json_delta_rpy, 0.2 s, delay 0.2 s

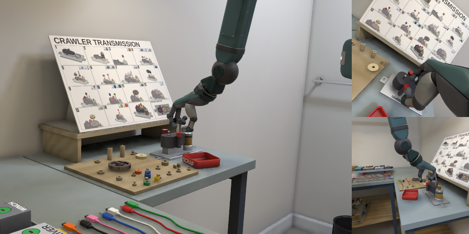R 600 -111 80, 13 9 -99, 92 -39 8, 12, tips 17 28 106, 18 66 108, 7 43 75. Base. Camera 125 1036 336, 39 -91 -17, -92 -40 5

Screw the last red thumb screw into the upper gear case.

{"arm": {"position": {"x": 0.0, "y": 0.6, "z": -8.3}, "grip": 0.13}}
